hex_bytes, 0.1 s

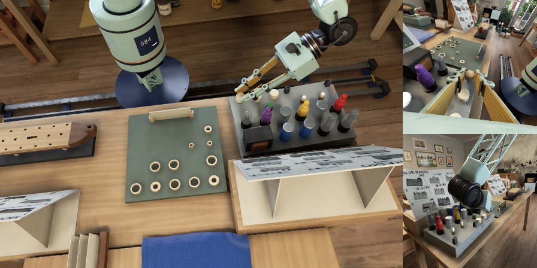R 94 774 571, -80 53 -27, -32 0 95, 30. Base. Camera 880, -7 88 47, 100 8 0

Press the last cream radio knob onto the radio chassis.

7EA7FF80D800800800FFF800800800
